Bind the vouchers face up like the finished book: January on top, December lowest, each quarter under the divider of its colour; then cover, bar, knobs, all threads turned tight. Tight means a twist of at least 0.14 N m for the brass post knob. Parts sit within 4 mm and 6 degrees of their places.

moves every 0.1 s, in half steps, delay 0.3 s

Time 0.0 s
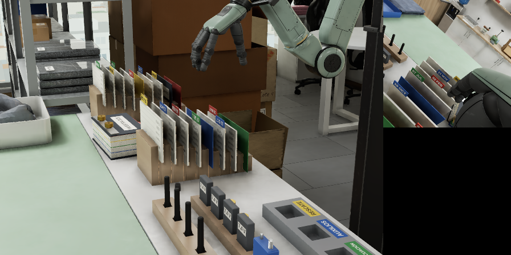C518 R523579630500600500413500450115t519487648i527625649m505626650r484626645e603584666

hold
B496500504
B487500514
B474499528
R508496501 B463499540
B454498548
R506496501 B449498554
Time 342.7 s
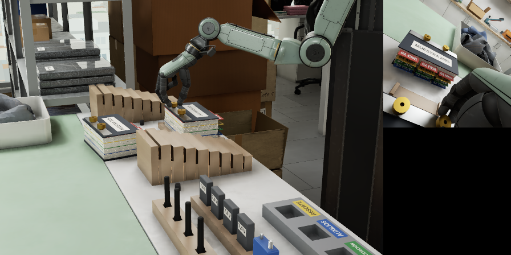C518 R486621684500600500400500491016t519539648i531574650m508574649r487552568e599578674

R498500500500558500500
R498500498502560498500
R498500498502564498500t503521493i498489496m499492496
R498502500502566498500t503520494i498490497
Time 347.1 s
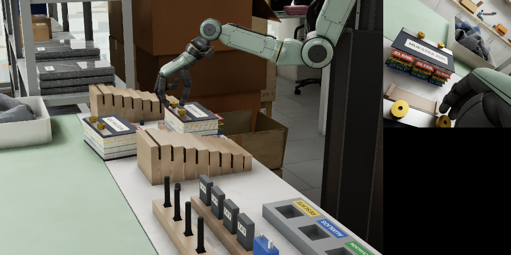C518 R486621684500600500401500487030t520531648i531580650m508580649r487549580e598578674

R500500502498428498500
R500500502500424498500
R498500502500422498500
R498500502498422498500
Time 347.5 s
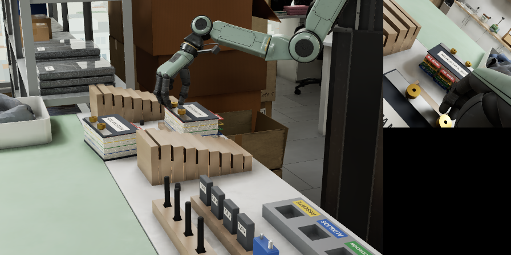C518 R486621684499600500419500441030t520531648i531580650m508580649r487549580e589574680

R500498500498428498500
R500498500500436500500
R500498500500456500500
R500498498500480498500
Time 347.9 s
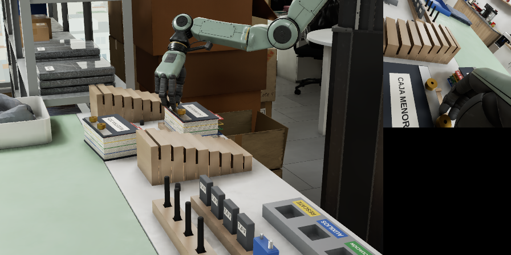C518 R486621684500600500466500406030t520531648i531580650m508580649r487549580e573564687

R502498498
hold
hold
Rt500503500i500496499m500497500
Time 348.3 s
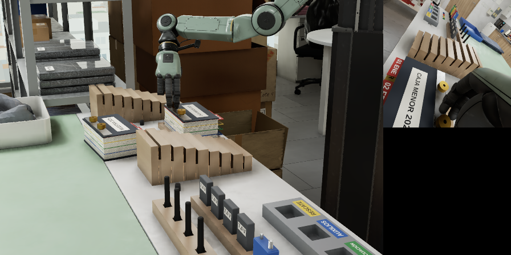C518 R486621684500600500499500400030t520531648i531580650m508580649r487549580e562555689

Rt500504500i500494499m500496500
Rt500504500i500495500
R500500500t500504500i500497500m500496500
Rt500504500i500497500m500496500
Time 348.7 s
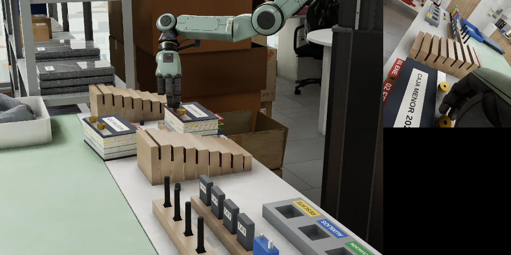C518 R486621684500600500499500400027t520533648i531578650m508579649r487549580e562555689

Ri500497500
Rt500506498i500497499m500498499r500500499
Rt502520493i498491497m499491496r500500497
R500500500500510500500t503531487i498485494m499486493r500500496
R500500500500526500500t502523492i498489496m499489495
